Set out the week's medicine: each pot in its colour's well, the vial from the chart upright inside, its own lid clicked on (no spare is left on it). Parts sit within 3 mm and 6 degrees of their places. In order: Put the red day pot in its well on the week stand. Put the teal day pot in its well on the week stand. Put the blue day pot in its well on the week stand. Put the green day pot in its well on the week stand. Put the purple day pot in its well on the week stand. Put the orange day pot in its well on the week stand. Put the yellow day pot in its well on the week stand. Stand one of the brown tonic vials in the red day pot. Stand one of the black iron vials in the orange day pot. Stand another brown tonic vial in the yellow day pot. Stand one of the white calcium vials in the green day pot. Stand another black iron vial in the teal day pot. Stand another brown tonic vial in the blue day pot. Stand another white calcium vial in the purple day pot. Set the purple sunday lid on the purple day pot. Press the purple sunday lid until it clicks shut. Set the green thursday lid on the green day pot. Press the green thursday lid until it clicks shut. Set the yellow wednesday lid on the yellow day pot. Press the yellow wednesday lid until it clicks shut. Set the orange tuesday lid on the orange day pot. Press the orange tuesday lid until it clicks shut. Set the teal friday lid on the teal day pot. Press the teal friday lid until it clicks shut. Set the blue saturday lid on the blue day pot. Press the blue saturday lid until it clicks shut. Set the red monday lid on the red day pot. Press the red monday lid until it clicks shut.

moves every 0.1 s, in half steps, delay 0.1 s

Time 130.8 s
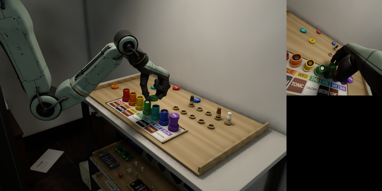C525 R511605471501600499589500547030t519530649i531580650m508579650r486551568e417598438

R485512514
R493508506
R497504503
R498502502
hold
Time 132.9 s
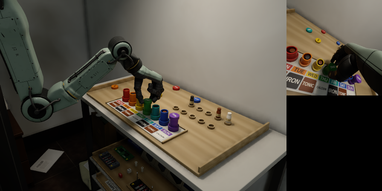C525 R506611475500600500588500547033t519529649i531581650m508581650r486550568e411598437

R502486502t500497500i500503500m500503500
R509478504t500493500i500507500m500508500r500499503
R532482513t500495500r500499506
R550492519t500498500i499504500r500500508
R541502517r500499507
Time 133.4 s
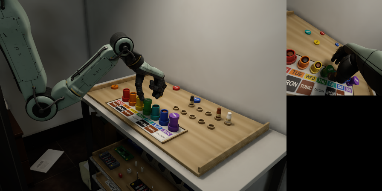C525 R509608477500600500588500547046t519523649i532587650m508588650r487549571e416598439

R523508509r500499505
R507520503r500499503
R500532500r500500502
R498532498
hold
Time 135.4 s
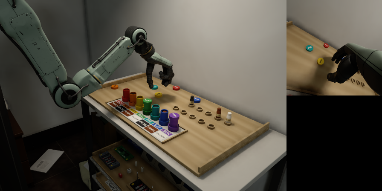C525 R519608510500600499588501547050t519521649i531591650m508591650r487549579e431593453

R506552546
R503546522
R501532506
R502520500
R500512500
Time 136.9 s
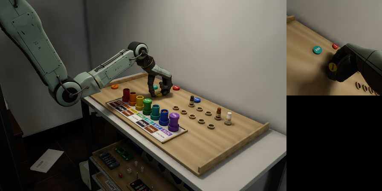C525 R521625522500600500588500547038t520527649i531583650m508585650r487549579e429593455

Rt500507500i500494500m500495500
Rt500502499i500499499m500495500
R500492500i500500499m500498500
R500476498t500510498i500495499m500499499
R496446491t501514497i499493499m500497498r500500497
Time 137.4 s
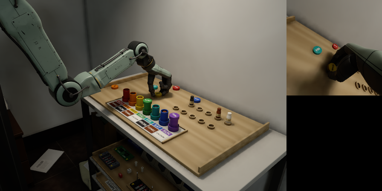C525 R520625522500600500588500547033t519527649i531579650m508579650r487549579e430593455

R487426478t501515498i499492499m499495498
R472428457t502514497r500500496
R459442438t502514497i499491498m500494498r500500497
R450464423r500500497
R446484418r500500497
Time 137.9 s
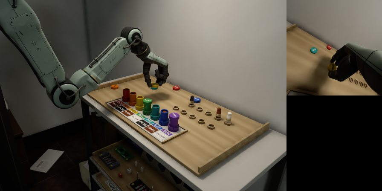C525 R515608513501600500588499547030t519530649i531579651m508580650r487549575e428594452

R444496416r500501497
R445502420r500501497
R456506434
R468506450r500501497
R480506468
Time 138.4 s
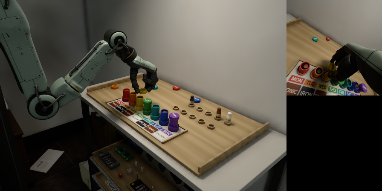C525 R501607490501600501588499547030t519530649i532579651m508580650r487550570e413598440

R488506482
R494506491r500501499
R497504497
hold
hold
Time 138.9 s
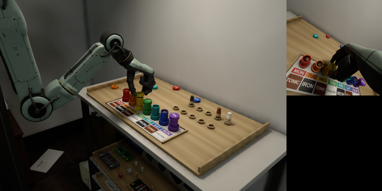C525 R498608486500600500588500547030t519530649i532579651m508580650r487551568e409599438

hold
R502506500
R502512500
R500516500
R500516500t503514497i498490497
R500512500
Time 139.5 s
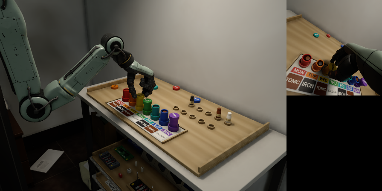C525 R498611486500600500588500547030t519530649i532579651m508580650r487551568e408599437

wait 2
R500500500t502511498i499493498m500496499
Rt500504500i500498500m500499500
Rt500499500i500501500m500501500
hold
R500498500i500501500m500501500
R500494500t500499500i500501500m500501500
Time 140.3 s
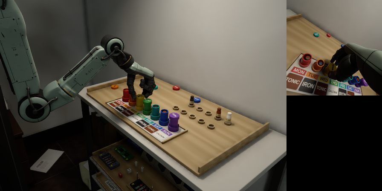C525 R498611486500600500588500547033t520528649i532580651m508580650r487551568e407599437

R502486502t500497500i500503500m500503500
R509478504t500494500i499508500m500507500r500499503
R531482511i499508500m500507500r500498507
R550492519t500498499r500497508
R541502517i500501499r500499507
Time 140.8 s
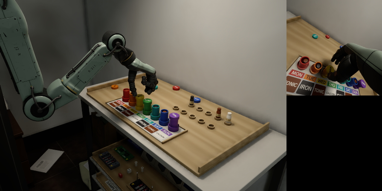C525 R501608487500600500588500547045t519523649i531588651m508587650r487550571e412598439

R521510510r500499505
R505522503r500500503
R500530500
R500532498r500500501
Rt500500501
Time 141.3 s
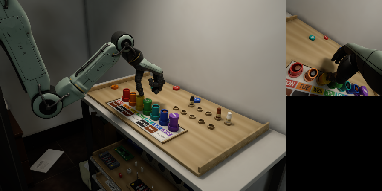C525 R507609490500600500588500547046t519523648i531589650m509589650r487548579e417597441

R500530500
hold
R498528498t500498502i500502500m500502500
R500516498t501497502
R500502500
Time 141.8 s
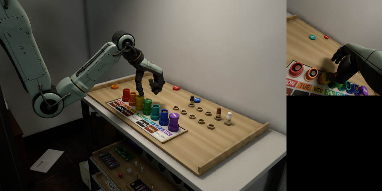C525 R507609490498600500588502547046t519524648i531589650m509589650r487548580e418597442

R495492505t500496501
R487482515
R470478538t500499500
R453480562t500501499
R444490578
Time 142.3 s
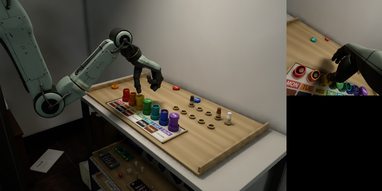C525 R504606494500600500588500547051t520520650i531590650m509591650r487548580e417597443

R439498584
R437500584
R437500584
R437502584
R440504586
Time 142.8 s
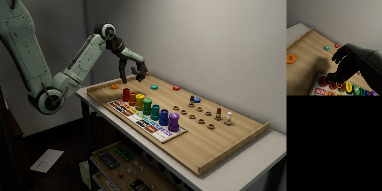C525 R487605516501600500589500547050t520521649i531590650m509591650r487548580e414597447

R439512584
R441520581
R444534576
R450548569
R464554547
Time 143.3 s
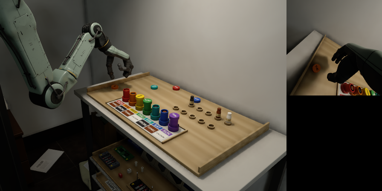C525 R471608537501600500589500547050t520521649i531590650m509591650r487548580e412596455

R481550525
R492536510
R498522502
R500514500
R500508500
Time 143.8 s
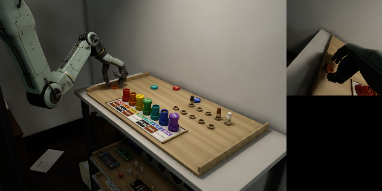C525 R464621546500600500588500547050t520521649i531591650m509591650r487548580e410596455

hold
hold
R500510498t500502500i500499500m500498500
R500520498t500505500i500496500m500495500
R500520500m500495500
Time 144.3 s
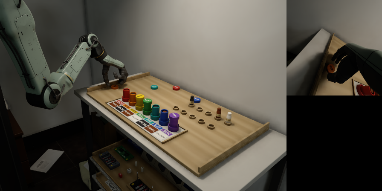C525 R464622547500600500588500547050t520521649i531590650m509591650r487548580e410597454

R500514500t500505500i500496500m500495500
R500508500t500504500i500496500m500495500
R500504500t500504500i500496500m500495500
Rt500505500i500496500m500495500
R502502500t500506500i500496500m500495500
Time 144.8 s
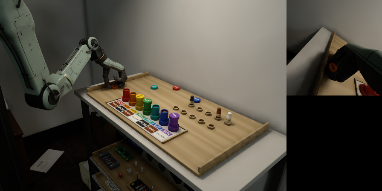C525 R464625546500600500588500547037t520527649i531584650m508582650r487548580e409597453

R502492500i500496500m500498500
R503474497t500501499i500496500m500500499
R507446486t500505499i500499500m500497499
R514428470t500510498i499498499m499495498r500500498
R525430447t501514497i499497499m499493498r500500496
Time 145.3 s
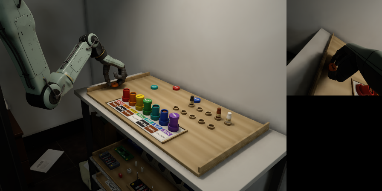C525 R464621546500600500588500547033t520528649i531579650m509580650r487548580e410597454

R537446428t501514497i499495499
R542466414m500493498r500500496
R545480410m500492498r500500497
R547492407r500500497
R547498407r500501497
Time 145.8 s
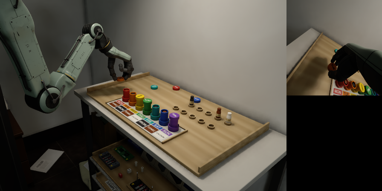C525 R475606526500600501588500547030t520530649i530580650m508579650r487548574e411598448

R547502407
R545504412t500512497r500501497
R537504428
R526506445r500501497
R517506465
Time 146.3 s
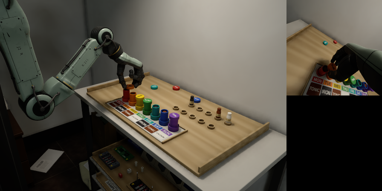C525 R488607502500600501588500547030t520530649i530580650m508579650r487550570e408599439

R510506481
R504504491r500501499
R503504495
hold
hold
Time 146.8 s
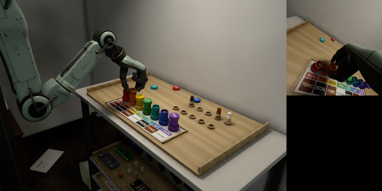C525 R490608496500600500588500547030t520530649i530580650m508579650r487551567e407599438

hold
R498504502
R498510502
R500516500
R500516500
R500510500
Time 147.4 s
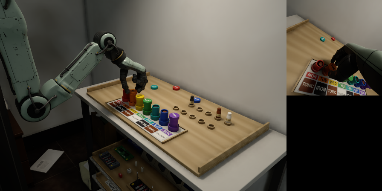C525 R490610496500600500588500547030t520530649i530580650m508579650r487551567e406599437

hold
hold
Rt499506499i500497499m500496499
R500500500t500499500i500499500m500499500
Ri500501500m500501500
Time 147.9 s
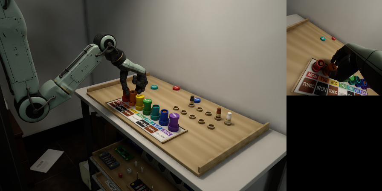C525 R490611496500600500588500547031t520529649i531580650m508579651r487551567e405599437

hold
R500498500t501500500i500502500m500501500
R500494500t500499500i500502500m500501500
R502486502t500495500i500505500m500506500r500500501
R509478504t500493500i500507500m500509499r500498506
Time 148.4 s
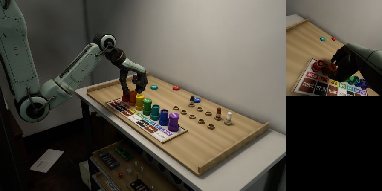C525 R490611496500600500588500547035t520528649i531582650m508581651r487551567e405599437

R531482511t500496500m500507499
R549492517t500499500r500499507
R541500517r500499507
R523508509
R507522503
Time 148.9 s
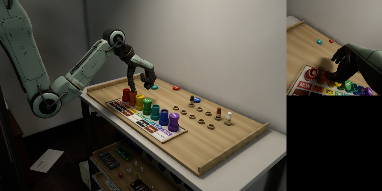C525 R499608500500600500588500547047t520523649i531589650m508589650r487549578e414598442

R500532500r500500501
R498532498t499501500r500500501
hold
hold
R500530500t500500501
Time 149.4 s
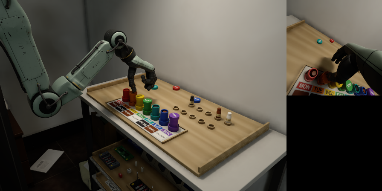C525 R499609500499600500588501547047t519523648i531589650m508590650r487548580e415598443

hold
R500526498t500498501i500502500m500501500
R500514498
R500500500m500501500
R501486504t500498501
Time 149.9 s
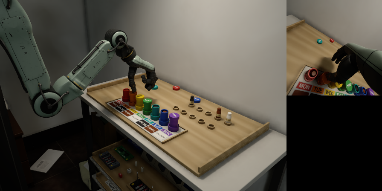C525 R499609500498600500588502547049t519522649i531591650m508590650r487548580e415598443

R504476516
R517476547
R530486577t500501500
R538494594t500501499
R541500599
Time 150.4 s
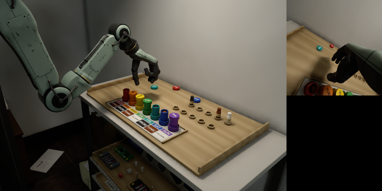C525 R503605510500600500588500547051t519521649i531591650m508591650r487548580e422596449

R542504601
R539514598
R537532592
R531550581
R520558553
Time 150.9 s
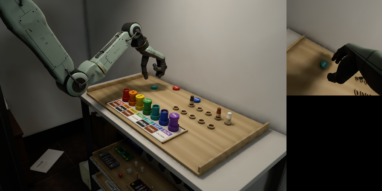C525 R513608537499600499588501547050t519521648i531591650m508591650r487548580e434589466

R512556526
R504542509
R500526502
R500514500
R500510500
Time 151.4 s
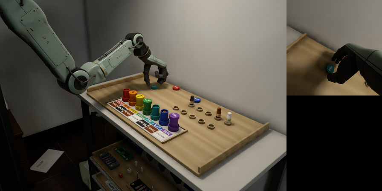C525 R516620545500600500588500547050t519521648i531591650m508591650r487548580e434587468

hold
hold
Ri500499500
R500510498t500503500i500496500m500496500
R500520498t500504500i500495500m500495500
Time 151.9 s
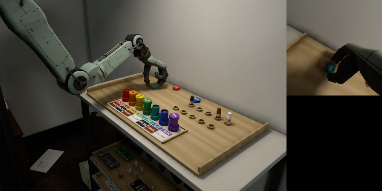C525 R516622546500600500588500547050t519521648i531591650m508591650r487548580e434588468

R500520498t500504500i500495500m500495500
R500514500t500504500i500495500m500495500
R500508500t500503500i500495500m500495500
Rt500504500i500495500m500495500
Rt500504500i500494500m500495500
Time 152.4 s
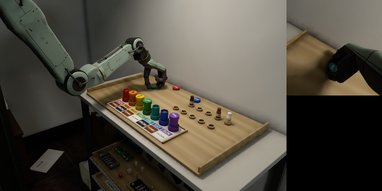C525 R516625545500600500588500547037t520526649i531583650m508582650r487548580e433588467

R500502500t500504500i500494500m500495500
R500490500t500501500i500494500m500495500
R499472496t500502499i500497499m500499499
R498444484t500508499i499497499m500498499r500500499
R499426467t501513497i499497498m500497498r500500496
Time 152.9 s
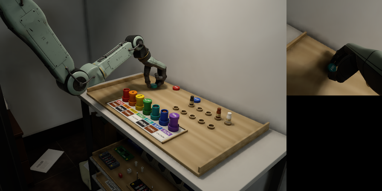C525 R516621545500600500588500547032t519526649i531578650m508578650r487548580e434588467

R497428441t501514497i499495498m500495498
R498442418i499493498r500500496
R497460404t501512498m500494498r500500497
R495474397r500500497
R496486394r500501497
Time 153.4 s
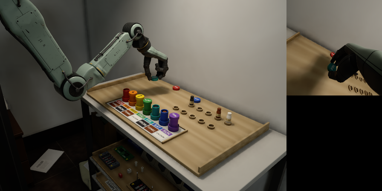C525 R516605525501600501588499547030t519529648i531578650m508578650r487549574e433590461

R496494394
R496498392r500501497
R496500392
R496502392r500501497
R494504393
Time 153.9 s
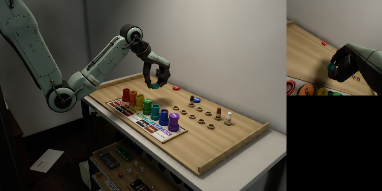C525 R515604499500600501588499547030t519529649i531578650m508578650r487550570e427595447

R494504395
R495506399i499494499r500501499
R497510416
R498512439
R499512461
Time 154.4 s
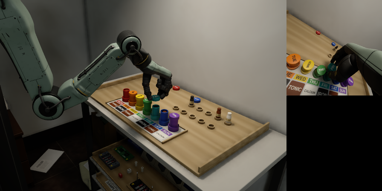C525 R514606470500600501588499547030t519529649i531578650m508578650r487551567e420597438

R499510478
R500508490
R500506498
hold
R500500500
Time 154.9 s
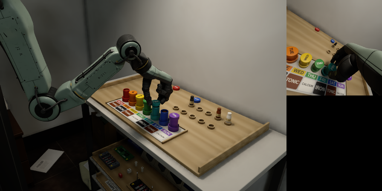C525 R514608465500600500588500547030t519529649i531578650m508578650r487551567e418597437

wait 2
R502506500
R504512501
R502516502
R500516500
R498510498
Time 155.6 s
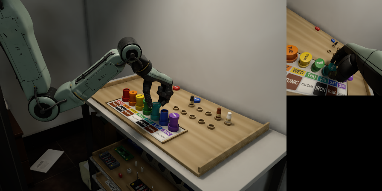C525 R515611465500600500588500547030t519529649i531578650m508578650r487551567e418598437

R500504500
hold
hold
R500500500t501509499i499495499m500496499
R500498500t500503500i500498500m500499500
Rt500499500i500501500m500501500
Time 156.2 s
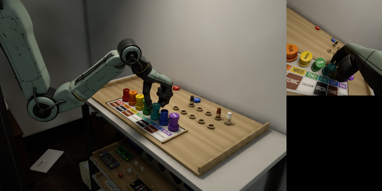C525 R515611465500600500588500547031t519528649i531579650m508578650r487551567e417598437

hold
R500498500i500501500m500501500
R500496500t500499500i500501500m500501500
R502486502t500497500i500503500m500503500
R509478504t500494500i500508500m500508500r500499503
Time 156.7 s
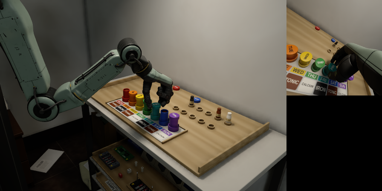C525 R515611465500600500588500547034t519527649i531580651m508580650r487551567e417598437

R529482512i500508500m500508500r500499506
R547492518t500498500r500499506
R540502515t500501500r500499507
R521508510r500499506
R505522503r500499505
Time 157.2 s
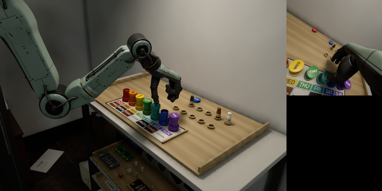C525 R523608469500600500588500547047t519522649i531589651m508589650r487550576e426596438

R500532500
R498534498t501501500
hold
hold
hold
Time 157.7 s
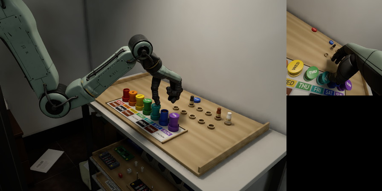C525 R523609469499600499588501547047t519523648i531589651m508589650r487549580e427595439

R498516500t501499501i500502500m500502500
R500502500
R505492505t501498501m500502500
R511486512501502496500
R531486530502506498500i500500499
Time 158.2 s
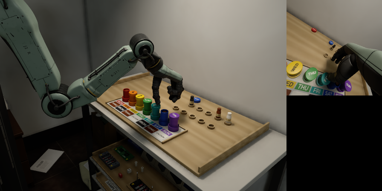C525 R524608470499600500588501547050t520521649i531591651m508591650r487549580e428596439

R554490549500510498500
R569496560500512498500t499500500
R576500565500512500500
R577500567502512500500
R575500567502512498500
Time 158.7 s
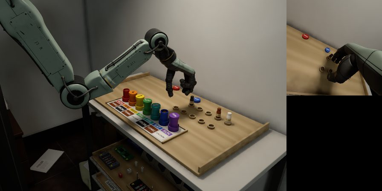C525 R541607485499600499593501538051t519521649i531591650m508591650r487549580e441590446

R575506567500512498500
R574516565500512498500
R569532560501512496500
R561544554501510496500
R541548536502508498500
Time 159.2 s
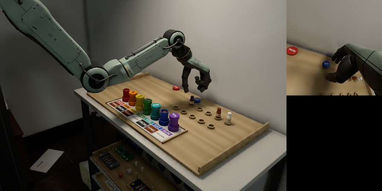C525 R560612503499600499596501527051t519521649i531591650m508591650r487549580e456580457

R520544518502508498500
R508534506
R502520502
R500512500500502498500
R500508500
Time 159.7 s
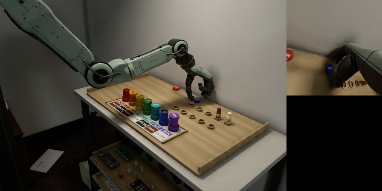C525 R565621507500600500597500523051t519521649i531591650m508591650r487549580e459577460

R500504500
hold
hold
R500510500t500503500i500499501m500498500
R500520500t500506500i500496501m500495500
R500520500t500506500i500495500m500495500
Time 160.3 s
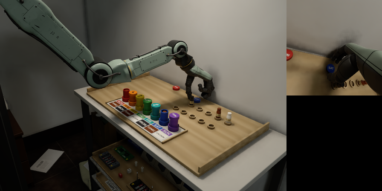C525 R565622507500600500597500522050t519521649i531591650m508591650r487549580e459577460

R500514500t500506500i500493500m500495500
R500508498t500505500i500494500m500495500
R500506498t500506500i500494500m500495500
Rt500507500i500493500m500494500
R502504500t500508499i500496500m500494500
